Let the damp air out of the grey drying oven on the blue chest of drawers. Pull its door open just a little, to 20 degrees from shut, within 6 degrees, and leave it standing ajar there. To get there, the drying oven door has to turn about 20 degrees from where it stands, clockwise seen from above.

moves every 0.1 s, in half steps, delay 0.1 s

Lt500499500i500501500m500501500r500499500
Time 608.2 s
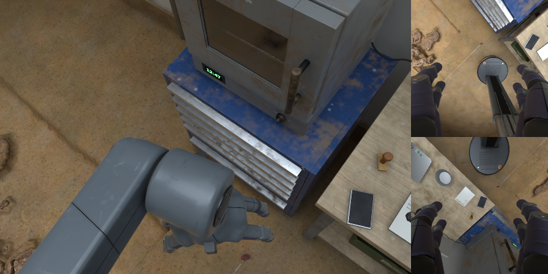C565 R590654273500600500400500491151t522413676i522587676m478587676r478413676e676565213 L486659273500600500600500509151t522588676i522412676m478412676r478588676e432573184

L500500500500498497500t500491500i500509500m500509500r500491500
L500500500499496493500t500488500i500512500m500512500r500488500
L499502501497492489500t500489500i500511500m500511500r500489500
L499504501496486482500t500492500i500511500m500511500r500489500
L500506500496482476500t500495500i500511500m500511500r500489500
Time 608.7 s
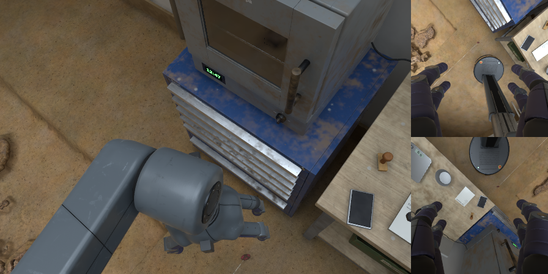C565 R590654273500600500400500491151t522413676i522587676m478587676r478413676e676565213 L486659274505600499599495513133t522576676i522424676m478424676r478576676e430575184

L499506501496480473500t500495500i500511500m500511500r500489500
L499508501495478472500t500494500i500511500m500511500r500489500
L499508504495478472500t500493500i500511500m500511500r500489500
L503508506495478472500t500492500i500511500m500511500r500489500
L503510506493478473500t500492500i500512500m500512500r500488500
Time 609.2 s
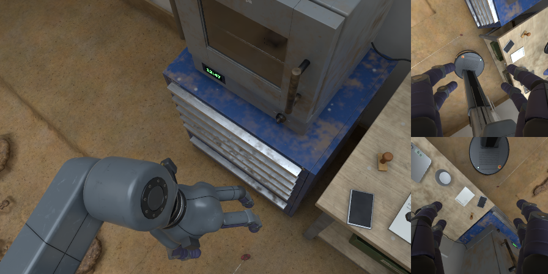C565 R590654273500600500400500491151t522413676i522587676m478587676r478413676e676565213 L487661274533594498589469534104t522565676i522442676m478442676r478558676e422588179

L501512507493476473500t500491500i500512500m500512500r500488500
L503512509495476472500t500491500i500512500m500512500r500488500
L504514510495476472500t500491500i500512500m500512500r500488500
L503514511493476473500t500491500i500505500m500505500r500495500
L506516514493476476500t500489500i500505500m500505500r500495500e492544486
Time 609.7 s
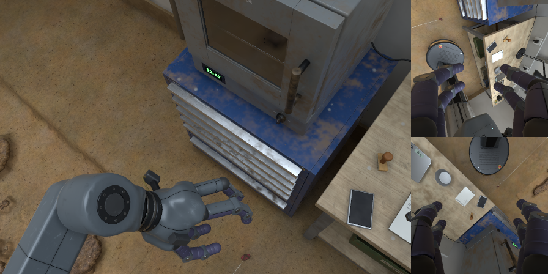C565 R590654273500600500400500491151t522413676i522587676m478587676r478413676e676565213 L489664277555583503570452553075t522552676i522458676m478458676r478542676e416607175

L507516518493476476500t500488500i500504500m500504500r500496500e496520484
L508518520492476474500t500499500i500502500m500502500r500498500
L510518521492476474500t500491498i500517496m500517496r500483496
L508522523492474474500t500495500i500501500m500501500r500499500
L508522526492474474500t500490498i500511497m500511497r500489497
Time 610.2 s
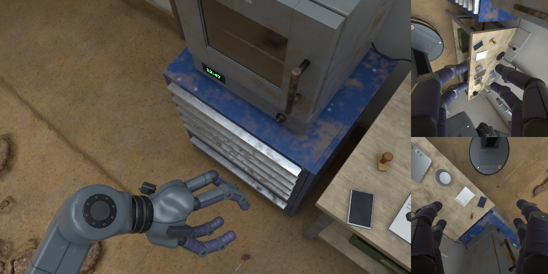C565 R590654273500600500400500491151t522413676i522587676m478587676r478413676e676565213 L491669283574566513539443572049t522538675i522470675m478470675r478530675e415614172

L510524530492476474500t500499501i500493502m500493502r500507502
L512524535492476474500i500495501m500495501r500505501
L514526537490474476500
L515528538490474476500t500501500
L517530543490476476500
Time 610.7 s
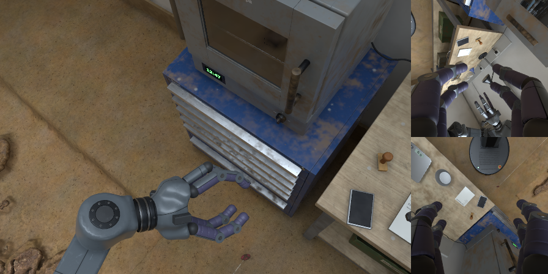C565 R590654273500600500400500491151t522413676i522587676m478587676r478413676e676565213 L495675292583549526506445583051t522535676i522465676m478465676r478535676e414621173

L518530547490476476500
L519532548490476476500
L521532550492478474500
L521534553492478474500
L524534555490476476500
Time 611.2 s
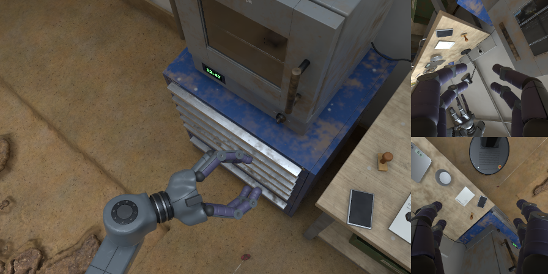C565 R590654273500600500400500491151t522413676i522587676m478587676r478413676e676565213 L500683306586531541475456586052t522536676i522465676m478465676r478535676e415641178

L526534558490476476500
L526534561490476476500
L528534562493476476500
L529534564493478476500
L532534567492478477500
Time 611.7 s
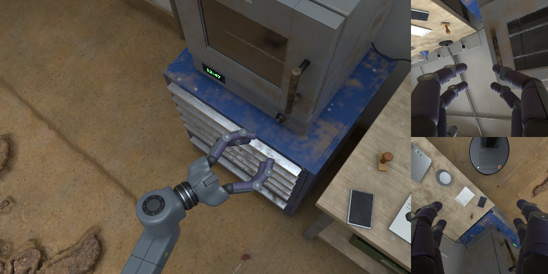C565 R590654273500600500400500491151t522413676i522587676m478587676r478413676e676565213 L507693324581515556449473581052t522536676i522465676m478465676r478535676e423664184

L535532570492476477500
L538530570493478479500
L539526568493478479500
L539520563493480482500
L538516556496482484500
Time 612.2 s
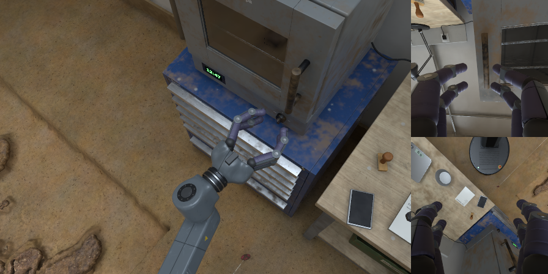C565 R590654273500600500400500491151t522413676i522587676m478587676r478413676e676565213 L516700341572504569431490572052t522536676i522465676m478465676r478535676e438684194

L529508544497486489500
L521502527497490491500
L511498514
hold
L499498501
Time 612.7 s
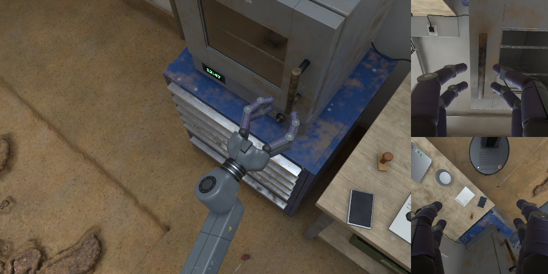C565 R590654273500600500400500491151t522413676i522587676m478587676r478413676e676565213 L524703352564500576424500564052t522536676i522465676m478465676r478535676e450693199

hold
hold
L504500504
L510498513t500499500i500501500m500501500r500499500
L515498524t500497499i500504499m500504499r500496499
L522498534t500490498i500514497m500514497r500486497
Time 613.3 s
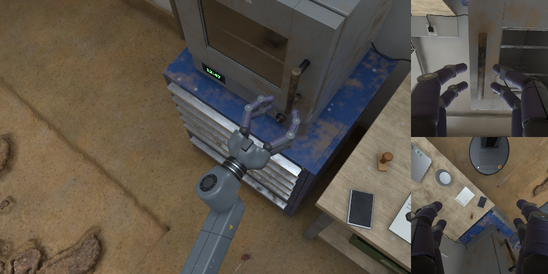C565 R590654273500600500400500491151t522413676i522587676m478587676r478413676e676565213 L524703353564500577423500564052t522536676i522465676m478465676r478535676e451693201

L529500538t500495500i500505500m500505500r500495500
L529498541t500500501i500500501m500500501r500500501
L531498540t500492499i500511498m500511498r500489498
L528498537t500497501i500503501m500503501r500497501
L524500527t500496501i500503501m500503501r500497501
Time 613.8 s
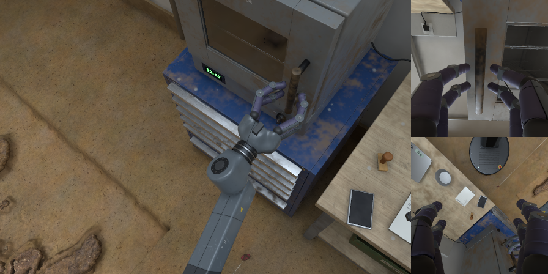C565 R590654273500600500400500491151t522413676i522587676m478587676r478413676e675565213 L532702364565499576424500565037t522529675i522473675m478473675r478527675e458694212

L515500519t500497501i500501502m500501502r500499502
L508498511t500495500i500504500m500504500r500496500
Lt500494500i500505500m500505500r500495500
Lt500495500i500505500m500505500r500495500
Lt500495500i500505500m500505500r500495500
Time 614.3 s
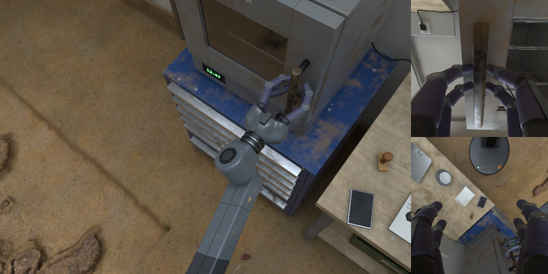C565 R590654273500600500400500491151t522413676i522587676m478587676r478413676e676565213 L536702369564500576424500564022t522521676i522480676m478480676r478520676e462693217

Lt500494500i500505500m500505500r500495500
Lt500495500i500505500m500505500r500495500
Lt500495500i500505500m500505500r500495500
Lt500495500i500505500m500505500r500495500
Lt500495500i500505500m500505500r500495500
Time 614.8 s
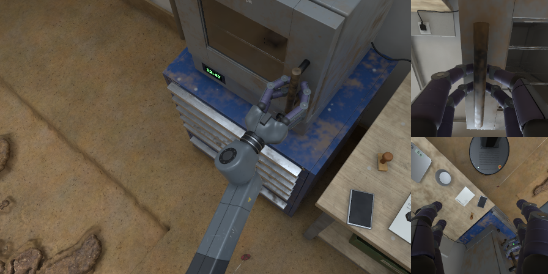C565 R590654273500600500400500491151t522413676i522587676m478587676r478413676e676565213 L536702369564500577423500564007t522513676i522487676m478487676r478513676e462693217

Lt500495500i500505500m500505500r500495500
Lt500495498i500508497m500508497r500492497
L497500497t500483491i500525487m500525487r500475487
L494500494500502500500t500480489i500529484m500528484r500472484
L489500489500504500500t500487494i500519491m500518491r500482491
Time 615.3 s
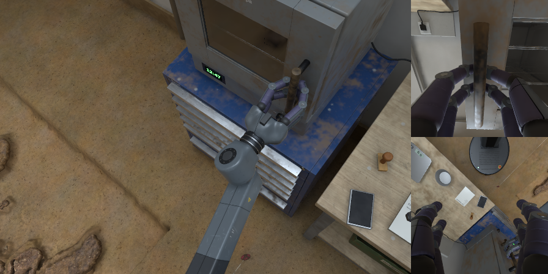C565 R590654273500600500400500491151t522413676i522587676m478587676r478413676e676565213 L536702369564500577423500564000t522507676i522492676m478492676r478508676e462693216

L479500481500506500500t500494497i500508496m500508496r500492496
L471500473500510500500t500498499i500502499m500502499r500498499
L462500467499512499500t500485492i500520489m500520489r500480489
L454500461497512500500t500473484i500536477m500536477r500465477
L452500463500514500500t500468480i500542470m500543470r500458470
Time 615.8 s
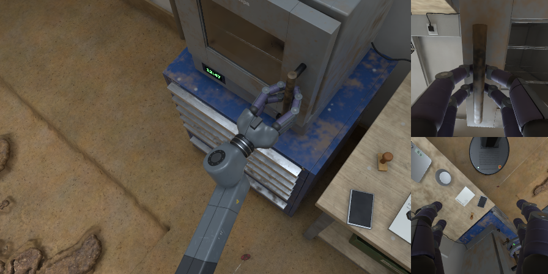C565 R591654274499600500400499491151t522413676i522587676m478587676r478413676e676565213 L532702365569500572428500569000t522508676i522492676m478492676r478507675e455690214

L455500466500514500500r500459471
L459500470500514500500
L459500473500516500500t500469481i500541471e466472494
L456500473500516500500
L455498474500514500500
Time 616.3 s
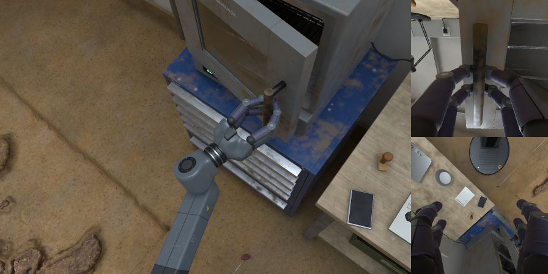C565 R590654273500600500400500491151t522413676i522587676m478587676r478413676e676565213 L519702355577500563437500577000t522506675i522494674m478494674r478506674e445684210

L455500474500512500500
L461498480500512500500
L468498484500510500500t500472483i500537475m500537475r500463475
L477500488500508500500t500479488i500530482m500530482r500470482
L485502493t500485491i500521488m500521488r500479488
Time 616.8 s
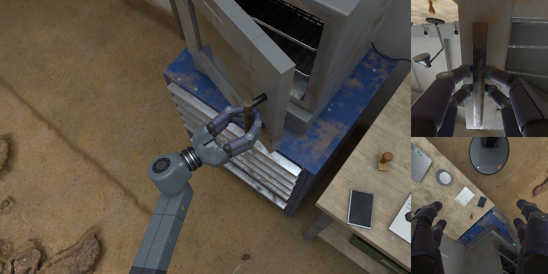C565 R590654273500600500400500491151t522413676i522587676m478587676r478413676e676565213 L507702348585500553447500585000t522506675i522494674m478494674r478506674e440679210

L492500497500502500500t500492495i500512494m500512494r500488494
Lt500498498i500502498m500503498r500497498
Lt500500499i500499499m500500499r500501499
Lt500500499i500499500m500500499
hold
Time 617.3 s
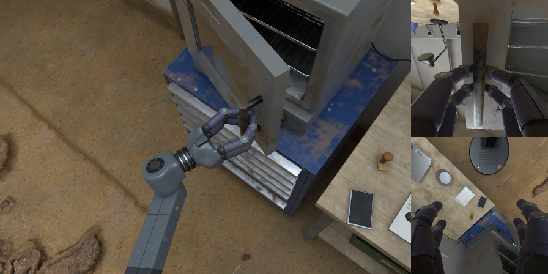C565 R590654273500600500400500491151t522413676i522587676m478587676r478413676e676565213 L505702347586500551449500586000t522508675i522492674m478492675r478508674e439678210

Lt500503500i500497500m500497500r500502500
Lt500513502i500487502m500487502r500513502
Lt500523501i500477502m500476502r500524502
Lt500522500i500477501m500477501r500523501
Lt500513500i500485500r500515500
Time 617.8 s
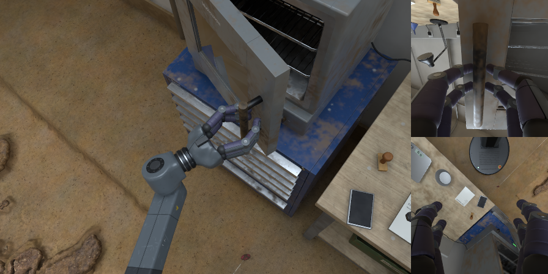C565 R590654273500600500400500491151t522413676i522587676m478587676r478413676e676565213 L505702347586500551449500586031t522526676i522476676m478476676r478524676e439678210

Lt500504500i500494500m500494500r500506500
Lr500501500
Lt500502500i500497500m500498500r500502500
L494500494t500504500i500496500m500496500r500504500
L485500490t500502500i500498500m500498500r500502500
L470500481t500508500i500491500m500491500r500509500
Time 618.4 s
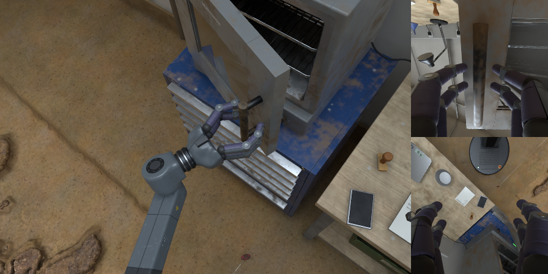C565 R590654273500600500400500491151t522413676i522587676m478587676r478413676e676565213 L504702347586500551449500586052t522536676i522465676m478465676r478535676e439678209

L456498473t500504500i500497500m500497500r500504500
L442498467t500508500i500491500m500492500r500508500
L435498463t500506500r500506500
L433500460t500508500i500491500m500491500r500509500
L433500460t500514500i500486500m500485500r500515500
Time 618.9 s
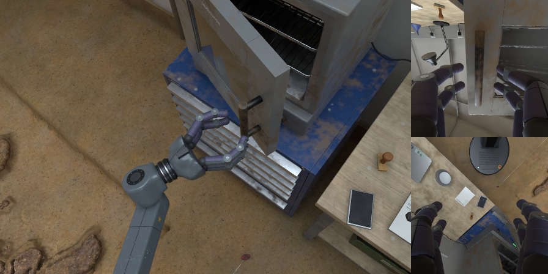C565 R590654273500600500400500491151t522413676i522587676m478587676r478413676e676565213 L491702339586501551449500586070t522545676i522456676m478456676r478544676e433675202

L437500461t500513500i500487500m500486500r500513500
L442500464
L455500471r500504500
L469498483
L483500491
